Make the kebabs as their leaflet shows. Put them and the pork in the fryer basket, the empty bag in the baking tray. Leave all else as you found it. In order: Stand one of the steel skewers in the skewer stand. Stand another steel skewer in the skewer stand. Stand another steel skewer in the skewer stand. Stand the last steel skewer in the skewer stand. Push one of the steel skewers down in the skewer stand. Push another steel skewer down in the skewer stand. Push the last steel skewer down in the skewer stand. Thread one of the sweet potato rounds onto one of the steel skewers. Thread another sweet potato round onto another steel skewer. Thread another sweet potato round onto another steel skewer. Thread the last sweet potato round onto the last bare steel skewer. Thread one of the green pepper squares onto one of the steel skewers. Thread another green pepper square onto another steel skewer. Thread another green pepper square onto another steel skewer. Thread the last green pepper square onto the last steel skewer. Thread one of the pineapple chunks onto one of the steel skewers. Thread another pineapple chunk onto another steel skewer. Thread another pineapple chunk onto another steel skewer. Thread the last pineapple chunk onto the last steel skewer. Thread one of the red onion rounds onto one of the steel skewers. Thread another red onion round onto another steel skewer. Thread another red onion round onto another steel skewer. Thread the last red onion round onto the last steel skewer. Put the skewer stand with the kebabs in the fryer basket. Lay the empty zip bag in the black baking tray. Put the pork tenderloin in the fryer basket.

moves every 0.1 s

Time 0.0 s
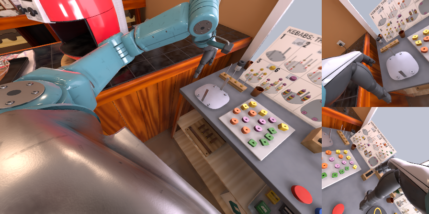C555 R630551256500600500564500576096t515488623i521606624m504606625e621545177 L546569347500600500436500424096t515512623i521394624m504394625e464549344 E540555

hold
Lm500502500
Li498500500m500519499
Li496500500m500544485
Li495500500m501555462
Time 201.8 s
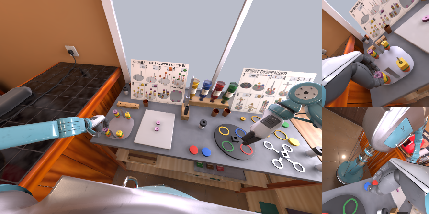C549 R591605296500600500411500454010t515529624i516565625m506544574e628568244 L423635326500600500495500400021t516473625i521436625m504436625e371553260 E509549

hold
hold
L500501500t500495499i500503499m500502499
L500502500t499500500i500501500m500501500
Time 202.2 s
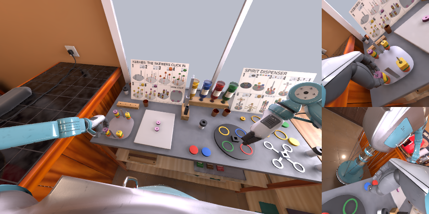C549 R591605296500600500411500454010t515529624i516565625m506544574e628568244 L423635326500600500495500400022t516473625i521435625m504437625e371553260 E509549

Lt500501500i500499500m500499500
L500499500t500501500i500498500m500498500
L500489500t500502500i500497500m500497500
L500477501t500503500i500497500m500497500
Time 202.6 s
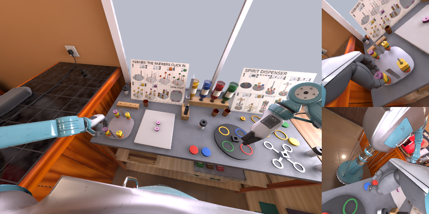C549 R591605296500600500411500454010t515529624i516565625m506544574e628568244 L423632326500600500495500400026t515475625i521433625m504434625e371552260 E509549

L502474501t500507500i500492500m500491500
L505478501500502500500t500510500i500489500m500488500
L511486503500504500500t500508500
L519492506500506500500
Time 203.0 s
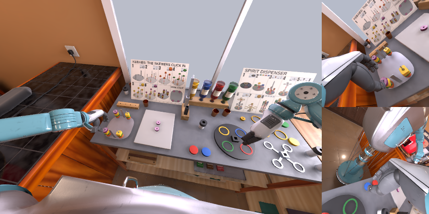C549 R591605296500600500411500454010t515529624i516565625m506544574e628568244 L426624327500600500491500400047t515484625i521422626m504422626e370548260 E509549

L532498509500509500500
L543501512500513500500e514530523
L549504514500515500500
L551506514500515500500
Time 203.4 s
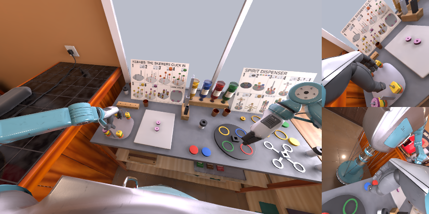C549 R591605296500600500411500454010t515529624i516565625m506544574e628568244 L444625332500600500473500404048t515485625i521422626m504422626e376560268 E509549

L551510513500515499500
L551513513500516499500
L551514514501516500500
L551514514501515500500
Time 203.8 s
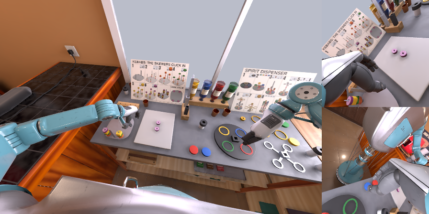C549 R591604296500600500411500454010t515529624i516565625m506544574e628568244 L466630338500600500451500413048t515485625i521421626m504422626e389573280 E509549

L550514514500515500500
L550515513500515499500e537513526
L550514514501515499500
L548513513501515500500
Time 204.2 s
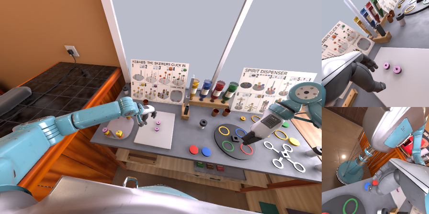C549 R591604296500600500411500454010t515529624i516565625m506544574e628568244 L487636344500600500433500426048t515485625i521421626m504422626e405579291 E509549

L540511510500513500500
L530508508500509499500
L516504505500505499500
hold
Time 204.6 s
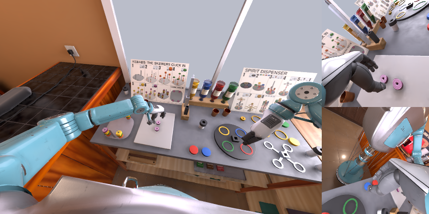C549 R591604296500600500411500454010t515529624i516565625m506544574e628568244 L498639347500600499425500434048t515485625i521421626m504422626e417581297 E509549

L500500500
hold
hold
hold
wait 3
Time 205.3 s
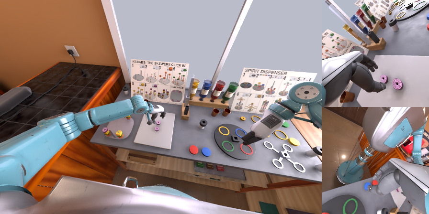C549 R591604296500600500411500454010t515529624i516565625m506544574e628568244 L498639347500600500425500434048t515485625i521421626m504422626e417581297 E509549

L500507500t500493500i500505500m500505500
L499514500
L499519499t500493500i500505500m500505500
L500519499t500494500i500506500m500506500
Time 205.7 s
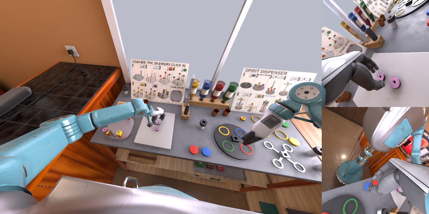C549 R591604296500600500411500454010t515529624i516565625m506544574e628568244 L498645347500600500425500434036t515478625i521427626m504427626e417583296 E509549

L500515500t500495500i500506500m500506500
L500509500501500500500t500495500i500506500m500506500
L500505500t500495500i500506500m500506500
Lt500494500i500506500m500506500
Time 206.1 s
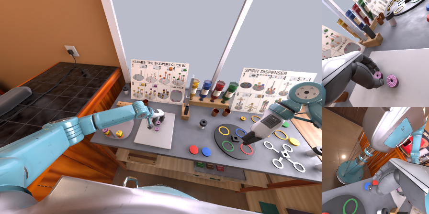C549 R591604296500600500411500454010t515529624i516565625m506544574e628568244 L498648347500600500425500434024t515474625i521434626m504434626e419585295 E509549

Li500506500m500506500
Lt500498499m500500499
Lt500492498i500503499m500502499
L500500500t500486496i499505498m500503498
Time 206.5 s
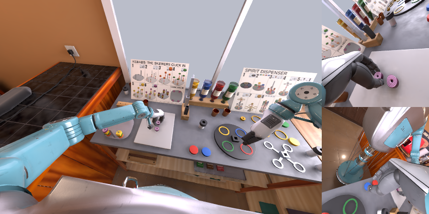C549 R591604296500600500411500454010t515529624i516565625m506544574e628568244 L498648347500600500425500434022t515473625i521437626m504436626e419585295 E509549

L499492500t501483495i499508497m500505498
L498482500
L495477501500499500500i500510497m501506498
L490477502500497500500t501486496
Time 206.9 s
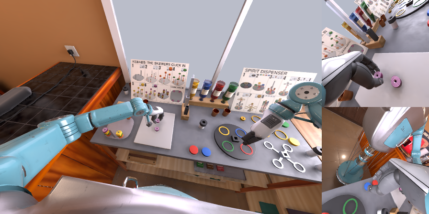C549 R591604296500600500411500454010t515529624i516565625m506544574e628568244 L496641347500600500426500433020t515471624i522437626m504436625e416583296 E509549

L482480504500496500500
L475484505500495500500
L466485506499493500500e475487494
L459485507499491500500e471484492
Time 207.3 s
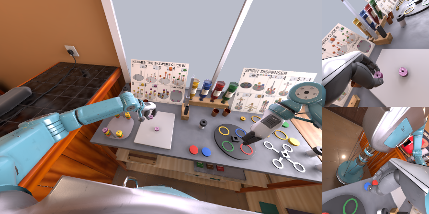C549 R591605296500600500411500454010t515529624i516565625m506544574e628568244 L484634349500600500432500427020t515471624i522437626m504436626e408579294 E509549

L455483509500490500500
L455483509500490500500
L455483509500490500500
L456485508500490500500
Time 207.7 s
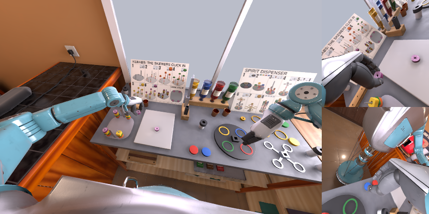C549 R591605296500600500411500454010t515529624i516565625m506544574e628568244 L465627353500600501444501417020t515471624i522437626m504436626e396572289 E509549

L458489508500490500500
L462493508499491500500
L467497507499492501500
L474500505500494501500
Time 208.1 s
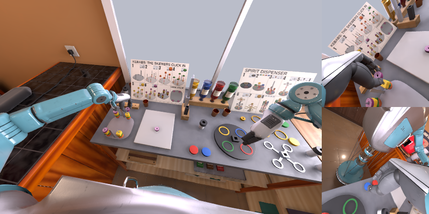C549 R591605296500600500411500454010t515529624i516565625m506544574e628568244 L450624356500600500455500411020t515471624i522437626m504436626e388567284 E509549

L486502502500496500500
L495501501
Lt502486497
hold
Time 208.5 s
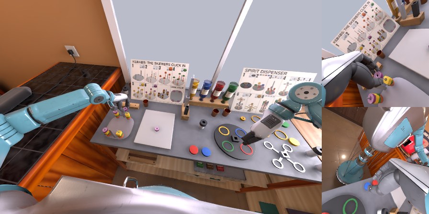C549 R591605296500600500411500454010t515529624i516565625m506544574e628568244 L447624356500600500457500410020t515472625i522437626m504436625e387566283 E509549

hold
hold
hold
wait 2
L500506501
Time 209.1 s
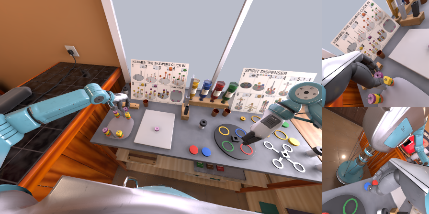C549 R591605296500600500411500454010t515529624i516565625m506544574e628568244 L447624356500600500457500410020t516472625i522437626m504436625e387566283 E509549

L499511501
L499515501
L500516501
L500517500
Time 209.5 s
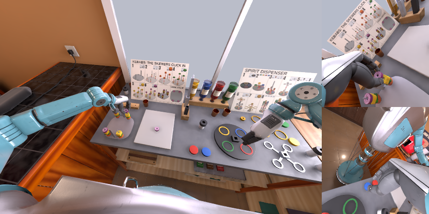C549 R591605296500600500411500454010t515529624i516565625m506544574e628568244 L447630357500600500457500410020t516472625i522437626m504436625e388569283 E509549

L500516500
L500511500
hold
hold
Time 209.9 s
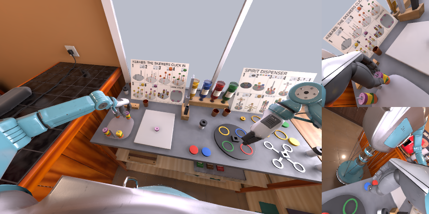C549 R591605296500600500411500454010t515529624i516565625m506544574e628568244 L447635357500600500457500410020t516472625i522437626m504436625e389571283 E509549

hold
L500501500t501493498i499505498m500503499
L500502500t500501500i500501500m500501500
Li500499500m500499500
L500499500t500501500i500498500m500498500
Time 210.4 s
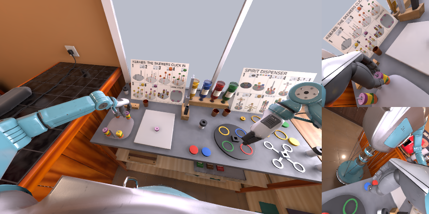C549 R591605296500600500411500454010t515529624i516565625m506544574e628568244 L447635357500600500457500410023t516474625i522436626m504435626e389571283 E509549

L500489500t500501500i500497500m500497500
L500478500t500502500i500497500m500497500
L501474499t500507500i500492500m500492500e494486502
L504478498t500511500i500488500m500488500
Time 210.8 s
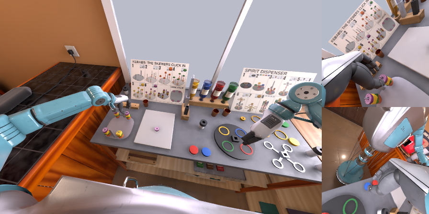C549 R591605296500600500411500454010t515529624i516565625m506544574e628568244 L448626357500600500457500410033t516478625i522430626m504429626e387567283 E509549

L510486496500498500500i499490500
L518494492500497500500
L529502487500495500500t499501500
L539508483500493500500
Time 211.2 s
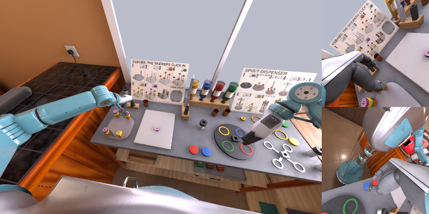C549 R591605296500600500411500454010t515529624i516565625m506544574e628568244 L457625352500600500462500407048t515485625i521422626m504421626e389569284 E509549

L544513480500492500500
L546516480500492500500
L546518479500492500500
L546518479500492500500t500500499
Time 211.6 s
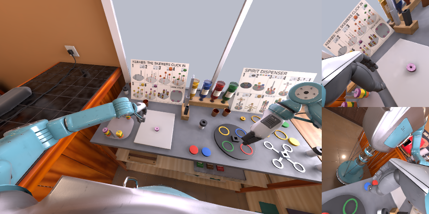C549 R591605296500600500411500454010t515529624i516565625m506544574e628568244 L476632344500600500474500404048t515485625i521422626m504421626e401580288 E509549

L546519479500492500500e539525506
L545518480500492500500
L537514484501494500500
L527510488500496501500
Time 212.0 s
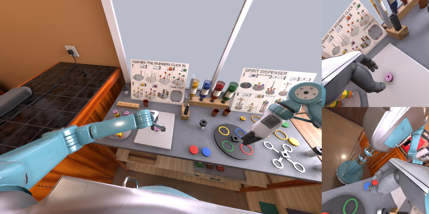C549 R591605296500600500411500454010t515529624i516565625m506544574e628568244 L493638336500600500484500401048t515485624i521422626m504421626e417590289 E509549

L514506493500498500500
L505502497500499500500
hold
hold
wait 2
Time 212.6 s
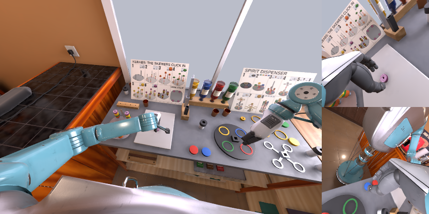C549 R591605296500600500411500454010t515529624i516565625m506544574e628568244 L496639335500600500485500401048t515485624i521422626m504421626e422592289 E509549

hold
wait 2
L500507501t500495500i500505500m500506500
L500515501
L500519501i500505500
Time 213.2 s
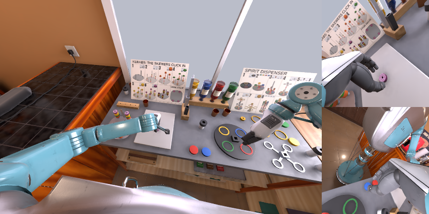C549 R591605296500600500411500454010t515529624i516565625m506544574e628568244 L496642335500600500485500401041t515482624i521426626m504425626e422593288 E509549

L500519501t500496500i500506500m500506500
L500515500i500506500m500506500
L500509500t500497500i500506500m500506500
L500504500t500496500i500506500m500506500
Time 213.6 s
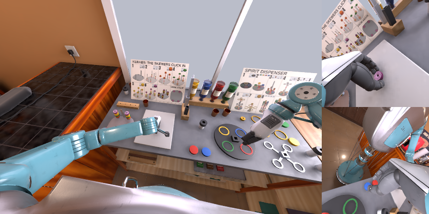C549 R591605296500600500411500454010t515529624i516565625m506544574e628568244 L496649336500600500485500401030t515478624i521432626m504432626e423595287 E509549

Lt500496500i500506500m500506500
Lt500496500i500506500m500506500
L500502499t500496500i500507499m500506499
Lt500501500i500507499m500506499
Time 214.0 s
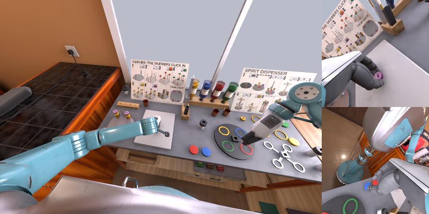C549 R591605296500600500411500454010t515529624i516565625m506544574e628568244 L496649336500600501485501401021t515475624i521438626m504439626e423595287 E509549

L500500499t500497499i500503499m500501499
L499492499t500491498i500504498m500502499
L498482499t501484497i500506498m500502499e495493506
L494476499t501489498i500505499m500502499
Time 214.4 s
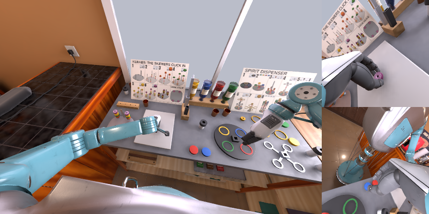C549 R591605296500600500411500454010t515529624i516565625m506544574e628568244 L496645335500600500485500401019t515474624i521439625m504439625e422593288 E509549

L489477498m500503499
L481481495t501492498i499506498m500504498
L472484494
L463486492
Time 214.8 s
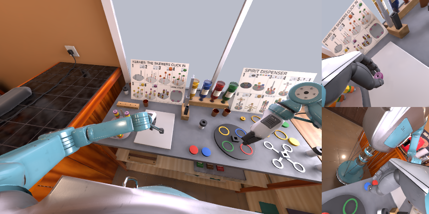C549 R591605296500600500411500454010t515529624i516565625m506544574e628568244 L488636333500600500485500401019t516474624i521439626m504439625e413590287 E509549

L456485490t501490498i499507498
L452484489t501488497e454476485
L452483489t501487496i499508497m501504498e454471483
L453484489t501487497e457469480
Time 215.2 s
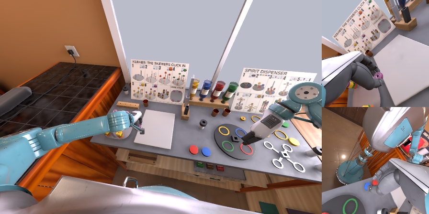C549 R591605296500600500411500454010t515529624i516565625m506544574e628568244 L468630329500600501485501401019t516473624i521439626m504439625e395580281 E509549

L454485489e460466477
L456488490t500488497m500504499
L458492491t500491498i500506498m500503499
L465497492
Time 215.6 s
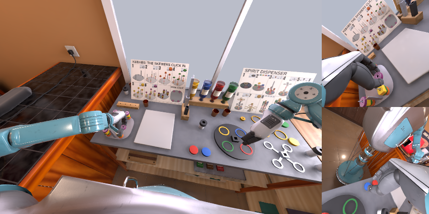C549 R591605296500600500411500454010t515529624i516565625m506544574e628568244 L449625325500600500485500401019t515473624i521439625m504439625e379566270 E509549

L473500494
L485502496
L494501499
hold
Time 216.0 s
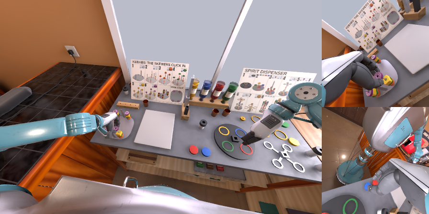C549 R591605296500600500411500454010t515529624i516565625m506544574e628568244 L442625323500600500485500401019t515473624i521439625m504439625e375559266 E509549

hold
hold
hold
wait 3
L501505502
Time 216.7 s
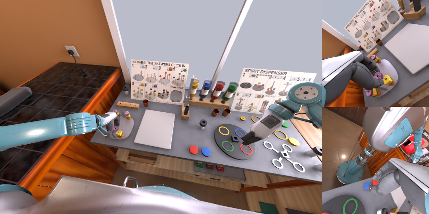C549 R591605296500600500411500454010t515529624i516565625m506544574e628568244 L442625323500600500485500401019t515473624i521439625m504439625e375559266 E509549

L502509503
L501513502
L500515501
L500518500
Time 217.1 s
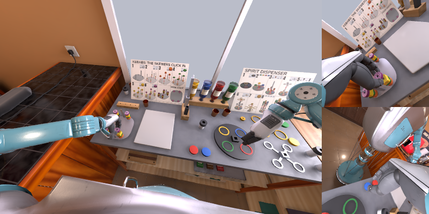C549 R591605296500600500411500454010t515529624i516565625m506544574e628568244 L442631324500600500485500401019t515474624i521439625m504439625e376562266 E509549

L500518500
L500512500
hold
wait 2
L500501500t500495499i500503499m500501499
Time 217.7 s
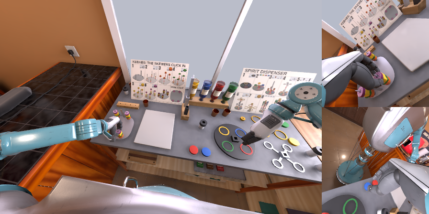C549 R591605296500600500411500454010t515529624i516565625m506544574e628568244 L442635324500600500485500401019t515474624i521439625m504439625e377565266 E509549

L500502500t500501500i500501500m500501500
Li500499500m500499500
L500499500t500501500i500498500m500498500
L500490500t500502500i500497500m500497500
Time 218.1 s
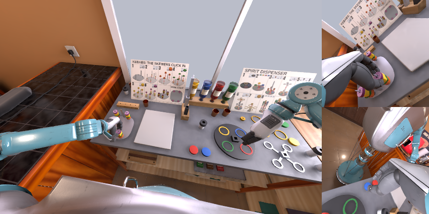C549 R591605296500600500411500454010t515529624i516565625m506544574e628568244 L442635324500600500485500401022t515475624i521438625m504438625e377565266 E509549

L500480500t500503500i500497500m500497500
L500475500t500508500i500490500m500490500
L501475500i500489500m500489500
L505479499t500503500
